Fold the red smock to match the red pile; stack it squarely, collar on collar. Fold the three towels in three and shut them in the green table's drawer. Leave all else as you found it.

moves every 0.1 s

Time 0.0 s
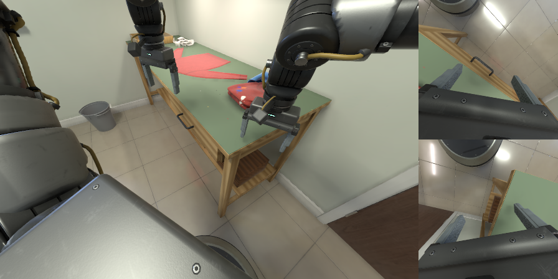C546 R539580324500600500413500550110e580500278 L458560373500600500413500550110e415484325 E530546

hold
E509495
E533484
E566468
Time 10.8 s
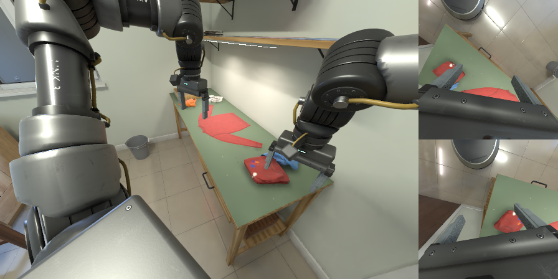C537 R555582314500600500424500565110e587503261 L484563377500600500424500565110e434487337 E540537

hold
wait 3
L498499500500501499500
L496498502501503498500
L492496504502505497500
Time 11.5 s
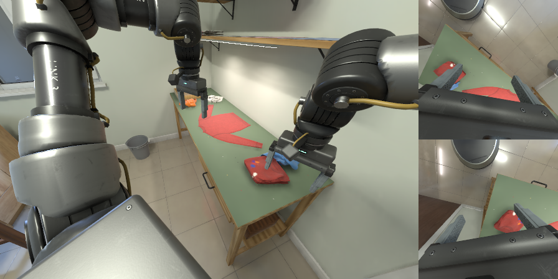C537 R555582314500600500424500565110e587503261 L483563377502600501425501567110e432487337 E540537

L489496505502506497500
L486495506503508496500
L484495508504510494500
L482495509504512493500
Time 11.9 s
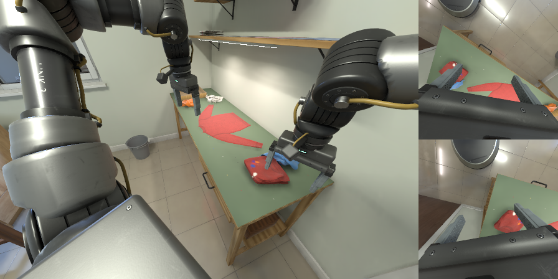C537 R555582314500600500424500565110e587503261 L477561380509600504434503575110e425488335 E540537

L480495509505514493500
L478496510507516492500
L478497510508517491500
L478499510509519491500e460518491
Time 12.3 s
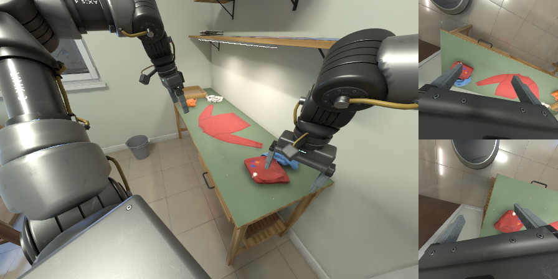C537 R555582314500600500424500565110e587503261 L469560384522597510452502588110e411494333 E540537

L479501510510521491500e461521491
L482504509512524490500e460527492
R501500500 L485506509514526490500
L490509508516527490500
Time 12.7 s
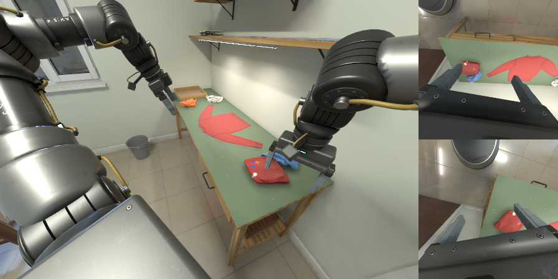C537 R555583314500600500424500565110e588503261 L462562388539591516482490598110e395504330 E540537

L495511508518528490500
L502512508520529489500
L510511508523531489500
L519511506525532490500
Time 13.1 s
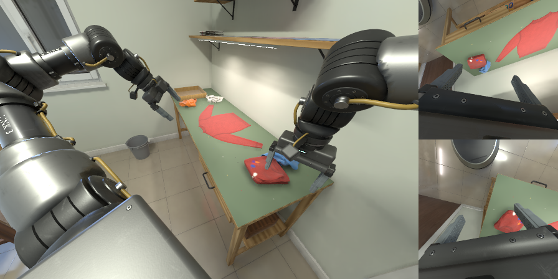C537 R556583314500600500424500565110e588503261 L464566391559579520518463591110e383522330 E540537

L527511504527532490500
L532513502527530491500e496556516
L533520499522527493500e503555520
L531532495513522496500e509546521
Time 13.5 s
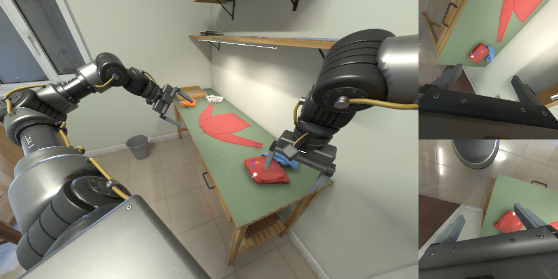C537 R555583314500600500424500565110e588503261 L476573391574565517543435562110e381543336 E540537

L530542491506519498500e514537522
L531545486502517501500e518533520
Re500500500 L533543482501517502500e522527523
L535541479501519503500e525522524
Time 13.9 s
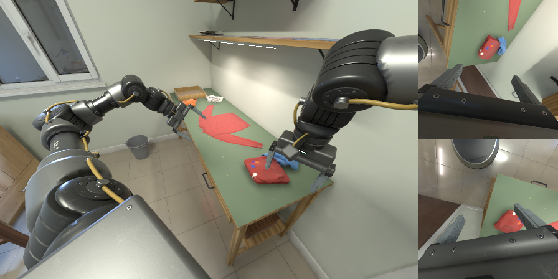C537 R555583314500600500424500565110e588503261 L488590385576565501557433548110e388557344 E540537

L536537478502520504500e529515525
L536534475504521506500e533510527
L535530475505522506500e535505525
L532526475506522507500e536498523
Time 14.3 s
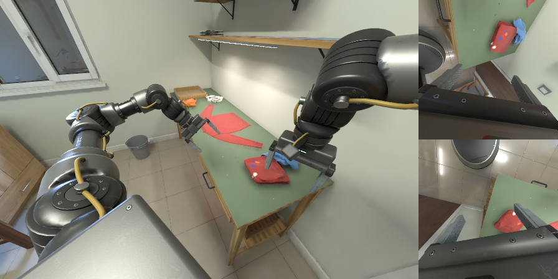C537 R555582314500600500424500565110e587503260 L502602376569571483572436525110e400561354 E540537

L527523477508522507500e535493523
L523520479509522508500e536488520
L517517483510521509500e535484517
L512514487510520510500e534480516
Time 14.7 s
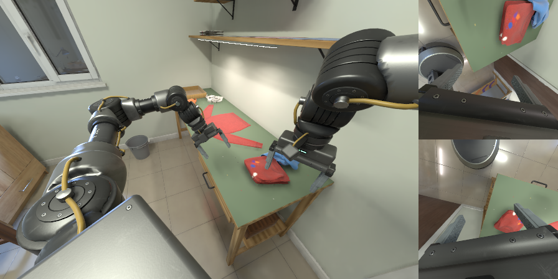C537 R555582314500600500424500565110e587503261 L510610369554580475582443495110e414557361 E540537

L507512490511519510500e531476512
L502510494511518511500e529472510
L497507498511517511500e528468506
L494504503511516511500e525468504
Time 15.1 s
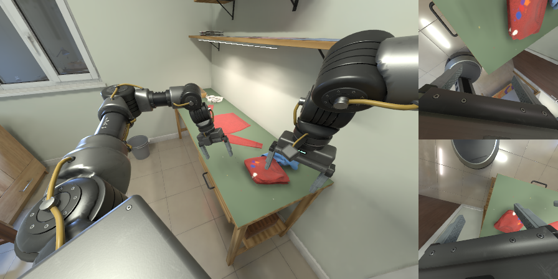C537 R555583314500600500424500565110e587503261 L511614367536590476585458467110e425547365 E540537

L490501506511514511500e522469501
L488498509511513511500e520470500
L486497511510511511500e517470498
L485495513510510510500e515470496
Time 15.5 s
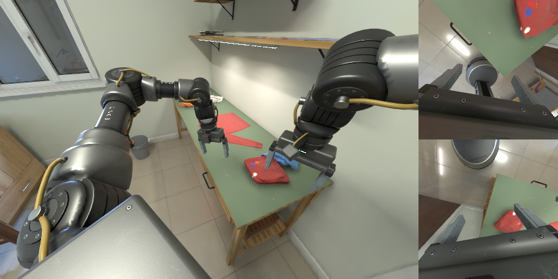C537 R555583314500600500424500565110e587503261 L506613371519597485582476448110e433535365 E540537

L484493513509508509500e512473495
L484492513508507509500e510476495
L485492512507506508500e510479495
L486492512506505507500e508480494
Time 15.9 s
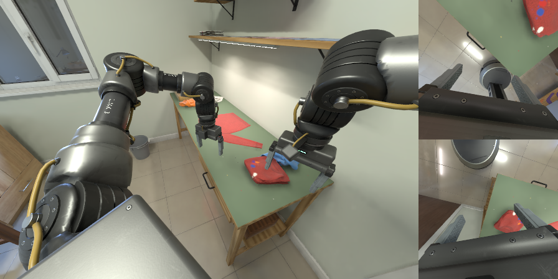C537 R555583314500600500424500565110e588503261 L500611376507600494578491439110e438526363 E540537

L488492510505504506500e506484495
L489493508504503505500e505486495
L492494506504502504500e504489496
L494496504e503493497
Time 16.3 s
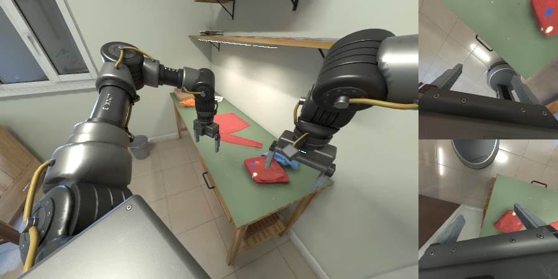C537 R555582314500600500424500565110e587503261 L496608379501600499576499436110e439520361 E540537

L497498502
L499499501500500501500
hold
hold
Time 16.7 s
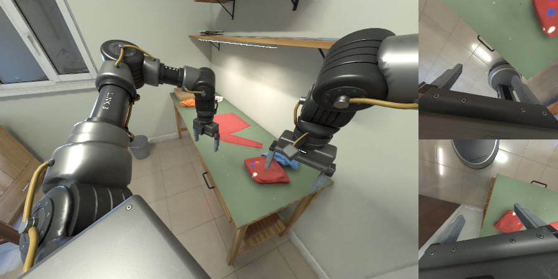C537 R555582314500600500424500565110e587503260 L495607380500600500576500435110e440519361 E540537

hold
hold
R503500500500502500500
R509500499501507500500
R517499499501513500500
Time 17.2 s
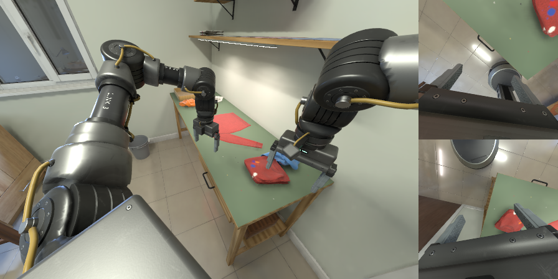C537 R557582314500600500426500567110e589503260 L495607380500600500576500435110e440519361 E540537

R525499497501518499500e515498491
R534499496501524499500e518497487
R541500494502530499500e523497483
R547501491503536499500e528500480
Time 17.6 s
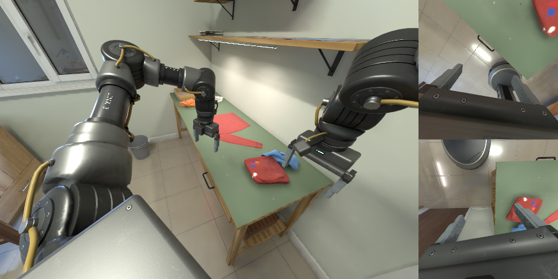C537 R569582312501600502450499586110e596503256 L495608380500600500576500435110e440519361 E540537

R553502487503540499500e531500477
R557503483502543500500e533502474
R560505479502547501500e535503470
R561507475503550501500e535505467
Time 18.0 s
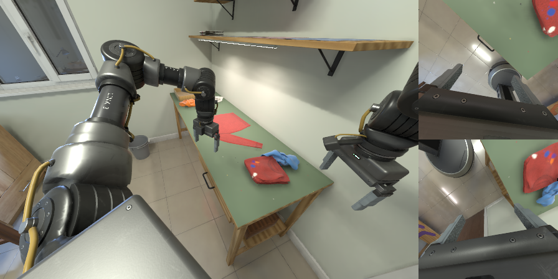C537 R590584306503600504505496600110e608504246 L495608380500600500576500435110e440519361 E540537

R561509471503552501500e535506464
R560512466502554501500e534508462
R559514461502555501500e532509460
R555517458501554502500e530511459
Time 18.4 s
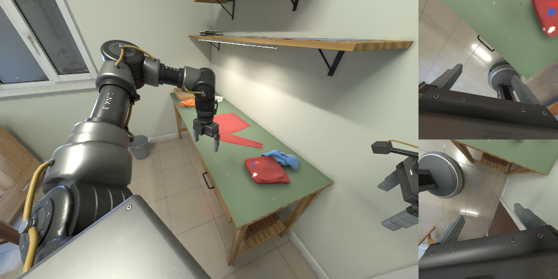C537 R613588294504600505570494571110e622506231 L495608380500600500576500435110e440519361 E540537

R550518456501553502500e528512458
R544519455501552502500e525513459
R539520455500549502500e522514460
R533521456500546502500e519514462
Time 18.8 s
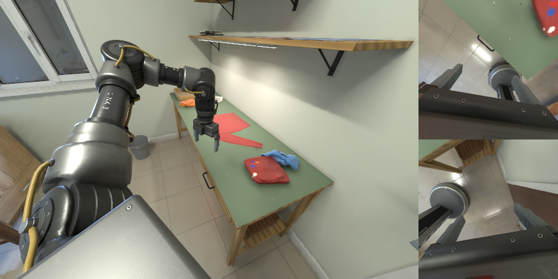C537 R631596277504600503599496510110e632512215 L495607380500600500576500435110e440519361 E540537

R528520458500543502500e516514464
R522519462500538502500e513513467
R518517466499534502500e510512471
R513515471499528502500e508511477
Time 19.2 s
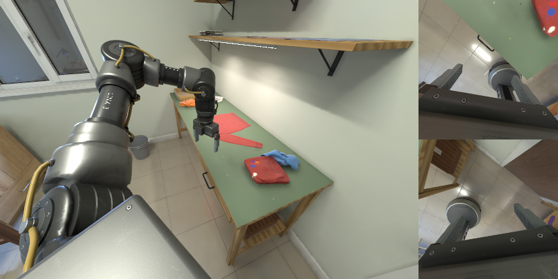C537 R641603261502600501591499457110e637517201 L495608380500600500576500435110e440519361 E540537

R510512477499523501500e506509481
R507510482499517501500e504507485
R504506488499511501500
R501503494
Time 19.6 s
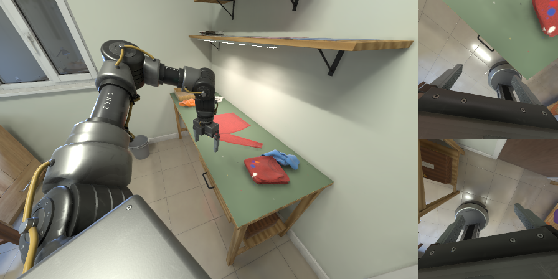C537 R644607254500600500577500436110e639520195 L495607380500600500576500435110e440519361 E540537

hold
hold
hold
hold
B500500505
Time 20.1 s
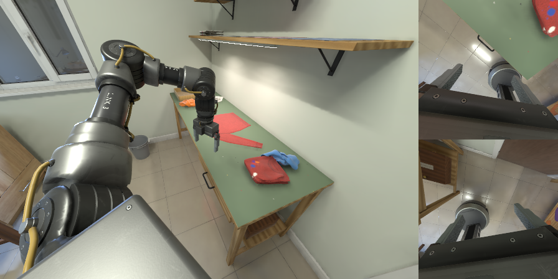C537 R644607253500600500576500435110e639520195 L495607380500600500576500435110e440519361 E540537

B500500512
B500500521
R499499501 B500500528
L498500500 B500500536
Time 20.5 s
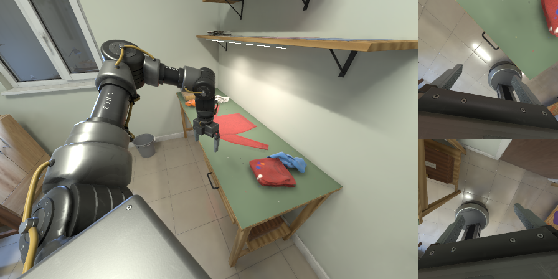C537 R644607253500600500576500435110e639520195 L495607380500600500576500435110e440519361 E540537

L498500500 B500500543
R500500501 B500500550
B500500557
R499500501 B500500562
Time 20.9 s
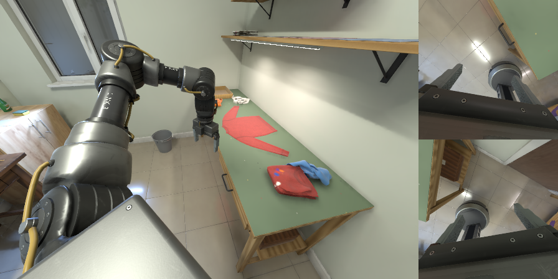C537 R644607254500600500576500435110e639520196 L495607380500600500576500435110e439519361 E540537

B500500567
R499499501 L499500500 B500500573
B500500577
L498500500 B500500580
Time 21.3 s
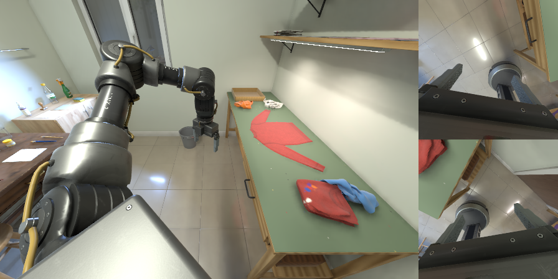C537 R644607254500600500576500436110e639520196 L495607380500600500576500435110e439519361 E540537

B500500583
B500500584
B500500586
B500500585
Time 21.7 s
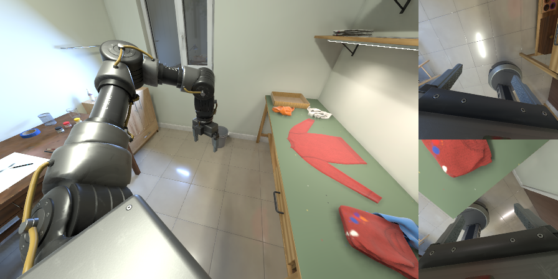C537 R644607254500600500576500435110e639520196 L495607380500600500576500435110e439519361 E540537

B500500586
B500500583
B500500582
B500500578
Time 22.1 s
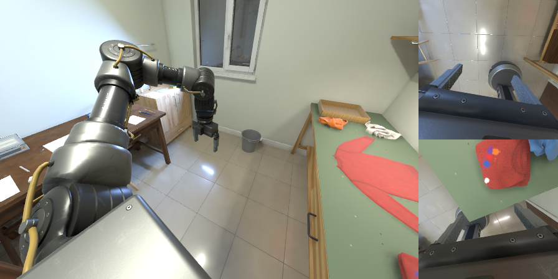C537 R644607254500600500576500435110e639520196 L495607379500600500576500435110e439519361 E540537

B500500574
B500500571
B500500566
R500500499 B500500560
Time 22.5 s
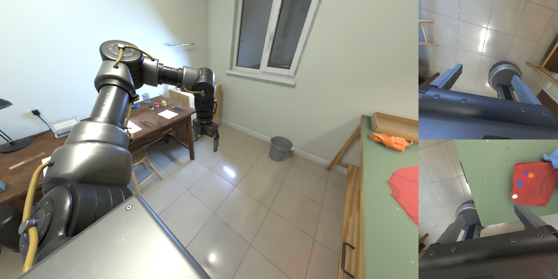C537 R644607254500600500576500435110e639520196 L495607380500600500576500435110e439519361 E540537

B500500553
L501500499 B500500545
L502499499 B500500539
B500500532
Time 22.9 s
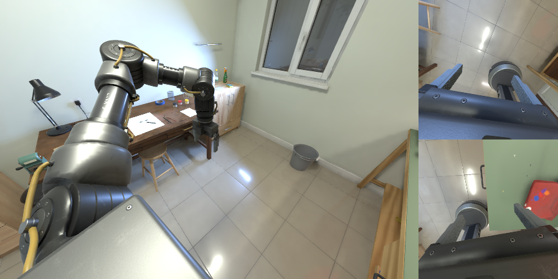C537 R644607254500600500576500435110e639520196 L495607379500600500576500435110e440519361 E540537

R501500499 B500500524
L501500500 B500500516
R501500498 B500500508
B502500502
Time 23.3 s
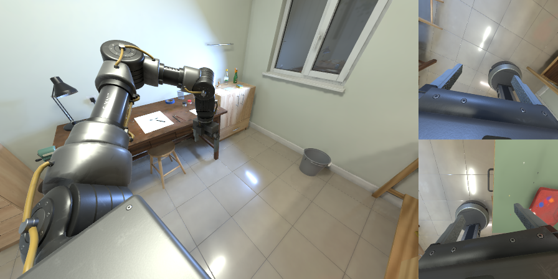C537 R644607254500600500576500435110e639520195 L495607379500600500576500435110e440519361 E540537

B506500499
L501500500 B512500499
B518500499
B523500500
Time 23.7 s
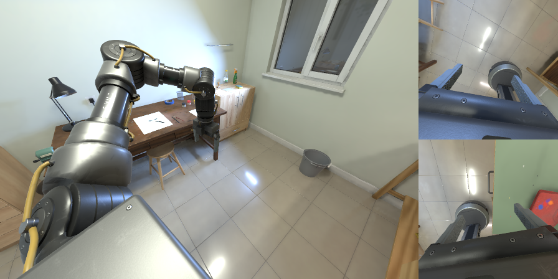C537 R644607254500600500576500435110e640520196 L495607380500600500576500435110e440519362 E540537

R500501501 B529500500
B534500500
B539500500
B545500500
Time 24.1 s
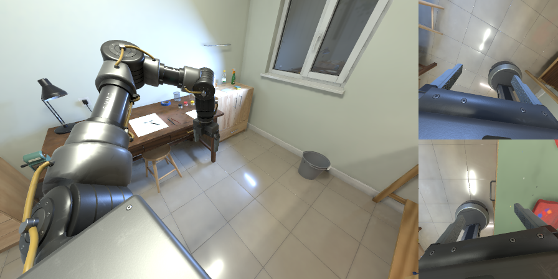C537 R644607253500600500576500435110e640520196 L495607380500600500576500435110e440519362 E540537

B549500500
B554500500
B558500500
B561500500
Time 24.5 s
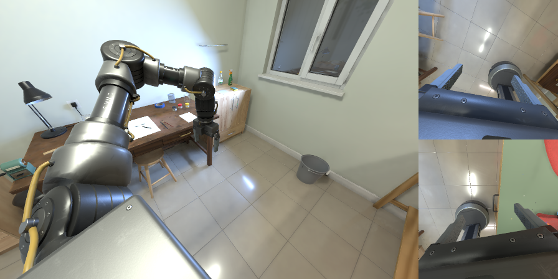C537 R644607253500600500576500435110e639520195 L495607380500600500576500435110e440519361 E540537

B565500500
B566500500
B570500500
B573500500
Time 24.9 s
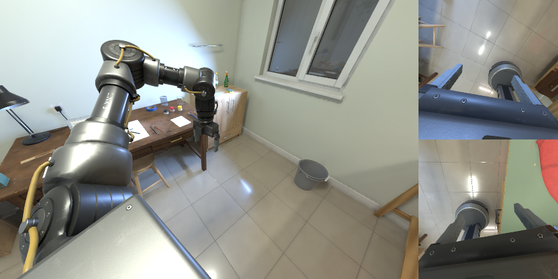C537 R644607253500600500576500435110e639520195 L495607380500600500576500435110e440519361 E540537

B574500500
B575500500
B575500500
B577500500
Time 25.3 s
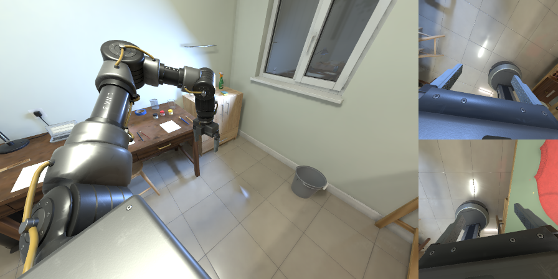C537 R644607253500600500576500435110e639520195 L495607380500600500576500435110e440519361 E540537

B576500500
B576500500
B573500500
B573500500
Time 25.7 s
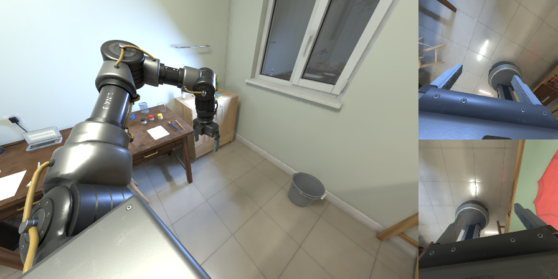C537 R644607253500600500576500435110e639520195 L495608379500600500576500435110e440519361 E540537

B571500500
B569500500
B566500500
B563500500
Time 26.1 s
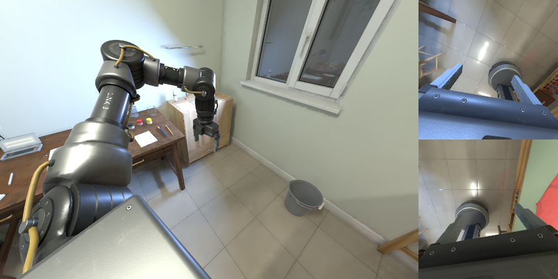C537 R644608253500600500576500435110e639520195 L495608379500600500576500435110e440519361 E540537

B559500500
B555500500
B551500500
B547500500
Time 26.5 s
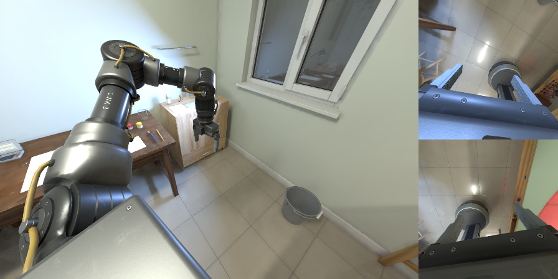C537 R644608253500600500576500435110e639520195 L495608379500600500576500435110e440519361 E540537

B543500500
B536500500
B531500500
B526500500
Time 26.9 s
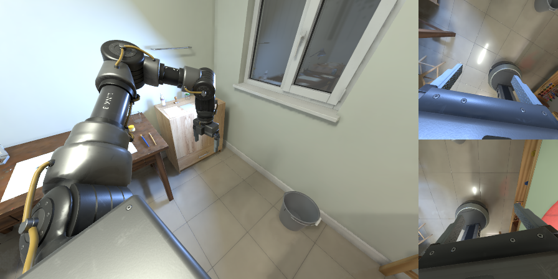C537 R644608253500600499576500436110e639520195 L495608379500600499576500435110e439519361 E540537

B520500500
B515500500
B509500500
hold
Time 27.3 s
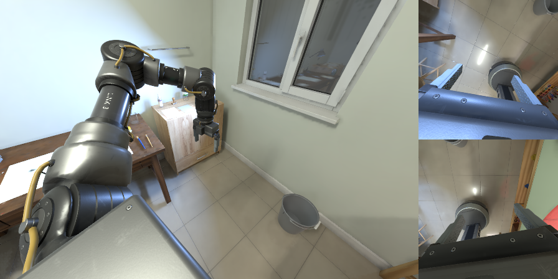C537 R644608253500600499576500436110e639520195 L495608379500600499576500435110e439519361 E540537

B502500497
B503500491
B505500484
B508500478
